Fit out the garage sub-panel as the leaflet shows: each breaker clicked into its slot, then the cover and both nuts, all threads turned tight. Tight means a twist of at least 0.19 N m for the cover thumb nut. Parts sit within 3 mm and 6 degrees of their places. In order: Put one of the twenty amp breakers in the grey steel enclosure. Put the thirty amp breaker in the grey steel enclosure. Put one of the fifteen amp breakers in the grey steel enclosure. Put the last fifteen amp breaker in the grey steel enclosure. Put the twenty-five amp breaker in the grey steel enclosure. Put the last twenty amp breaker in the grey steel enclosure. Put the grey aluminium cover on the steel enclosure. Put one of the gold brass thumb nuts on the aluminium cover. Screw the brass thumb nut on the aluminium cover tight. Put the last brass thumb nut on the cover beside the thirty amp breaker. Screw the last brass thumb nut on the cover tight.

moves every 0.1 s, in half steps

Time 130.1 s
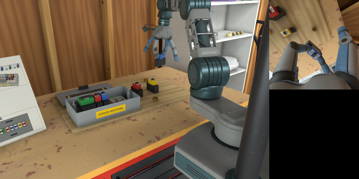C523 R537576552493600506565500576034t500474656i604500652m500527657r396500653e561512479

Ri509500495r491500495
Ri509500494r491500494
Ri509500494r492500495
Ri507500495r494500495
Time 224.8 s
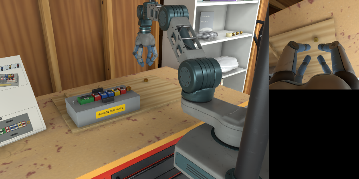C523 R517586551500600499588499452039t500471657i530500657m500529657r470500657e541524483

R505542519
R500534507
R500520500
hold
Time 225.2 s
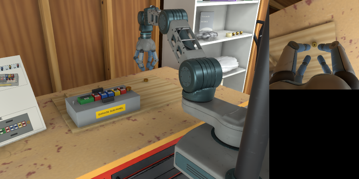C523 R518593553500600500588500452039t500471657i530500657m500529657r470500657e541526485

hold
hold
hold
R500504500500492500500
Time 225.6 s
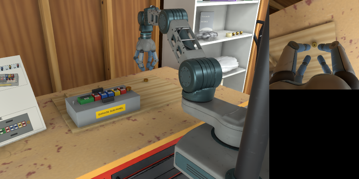C523 R518593553500600500588500453039t500471657i530500657m500529657r470500657e541526485

R500506500500484500500
R501518498500476500500
R501532498500470500500
R500546500500472500500
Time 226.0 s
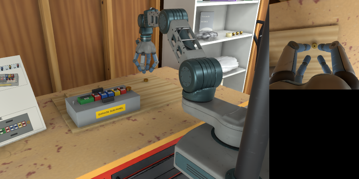C523 R518597553500600500595500470039t500471657i530500657m500529657r470500657e542526485

R500556500500480500500
R500560500500490500500
R500556500
R500542500
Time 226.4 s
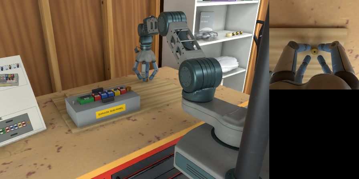C523 R518609553500600500597500476039t500471657i530500657m500529657r470500657e541529487

R500528500
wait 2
R500506500
Rt500499501
Ri500500501
R500510500m500500501r500500501
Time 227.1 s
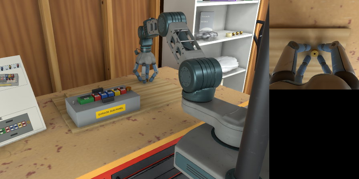C523 R518611553500600500597500476039t500471657i529500657m500529657r470500657e541529487

R500512500
hold
hold
R500506500t500505500i495500500m500495500r505500500
R500500500
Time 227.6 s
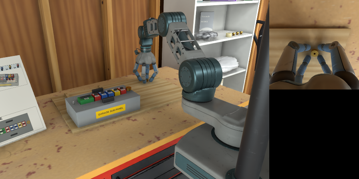C523 R518611553500600500597500476039t500471658i529500658m500529658r470500658e541529487

Rt500506500i494500500m500494500r506500500
R501500498t500505500i494500500m500495500r505500500
Rt500505500i494500500m500495500r505500500
R500500500t500506500i494500500m500494500r506500500
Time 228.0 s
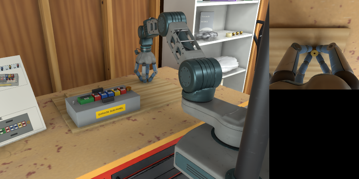C523 R518610553500600500597500476024t500479658i522500658m500522658r478500658e541529487

Rt500506500i494500500m500494500r506500500
R498498499t500501500i499500500m500499500r503500500
R500486500t500504497i493500496m500493496r506500496
R500468500t500508495i487500493m500487493r512500493
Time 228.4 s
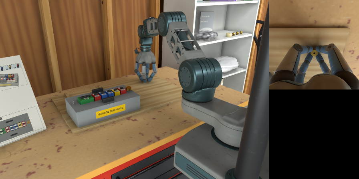C523 R518609553500600500597500476021t500481658i520500659m500521659r480500658e541529487

R500434500t500511494i482500490m500482490r516500491
R499410497500498500500i484500491m500484491
R495406490500490500500i484500492m500484492r514500493
R486420477500480500500
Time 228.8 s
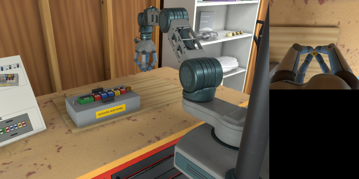C523 R517592552500600500598500479018t500482657i519500657m500520657r481500657e542525484

R469450458500464500500
R456478441498448499500
R448494431498440499500
R445500428500436500500
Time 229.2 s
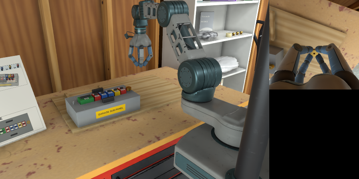C523 R509585541500600500599500514018t500482657i519500657m500520657r481500657e539517475

R445502425500434500500
R445502425498434499500
R446502426498434499500
R446502426498434499500
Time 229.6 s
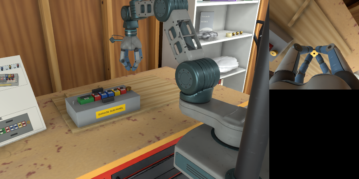C523 R497585525500600501581500559018t500482657i519500657m500520657r481500657e536511465

R446502426500436500500
R445502428499436502500
R446502426497438501500
R446502426498442499500
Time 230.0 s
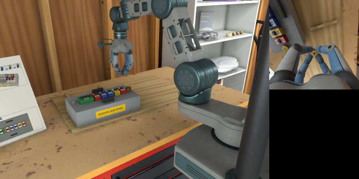C523 R486585509500600500545500590018t500482657i519500657m500520657r481500657e533508456

R446502426500458500500
R445502428500474500500
R445502428
R445502428
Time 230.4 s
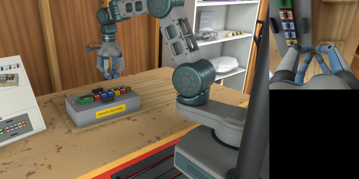C523 R474585494500600501524499597018t500482657i519500657m500520657r481500657e528507448

R446502426
R446502426
R446502426
R446502426
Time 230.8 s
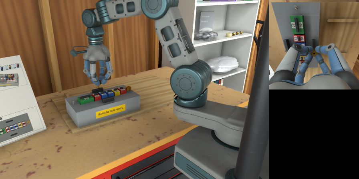C523 R464585480500600500524500597018t500482657i519500657m500520657r481500657e523507441

R446502426499498502500
R445502428
R445502428
R447502429
